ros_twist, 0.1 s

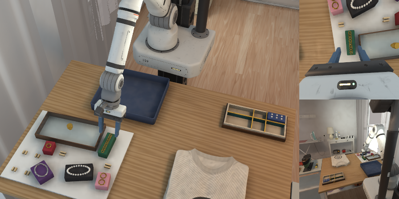R 653 8 94, 31 2 -95, 7 -100 0, 54. Base. Camera 1380 476 1248, -61 -25 -75, -38 92 0

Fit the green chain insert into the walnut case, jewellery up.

twist: {linear: {x: 0.000, y: 0.000, z: 0.000}, angular: {x: 0.00, y: 0.00, z: 0.00}}
gripper: {position: 0.054}
cmd_vel: {linear: {x: 0.000, y: 0.000}, angular: {z: 0.00}}
